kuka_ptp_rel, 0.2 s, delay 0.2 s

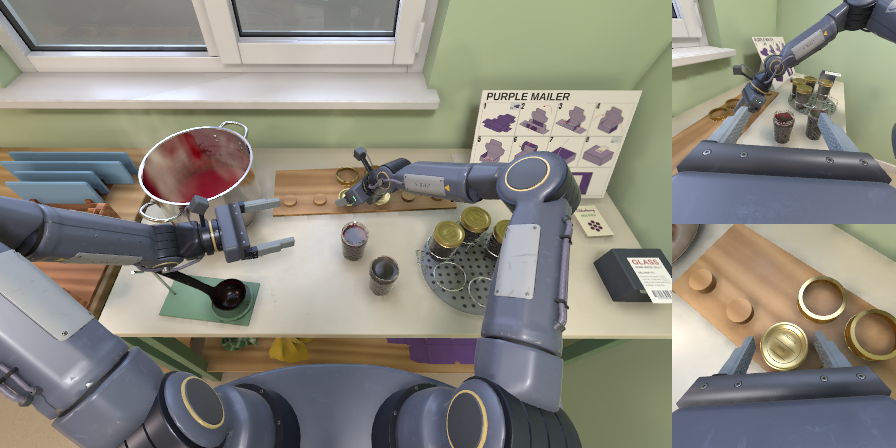R joints 13 70 28 74 130 -19 -14, 665 -41 34, 42 44 -79, 72 -70 0, 81. L joints 37 37 16 121 73 57 20, 437 114 214, 36 -92 -15, -93 -36 0, 96. Torso joints 572. Base. Head 0 54. Camera 46 1 756, 58 0 -82, 0 -100 0

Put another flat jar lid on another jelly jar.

R: GRIP(62.6)
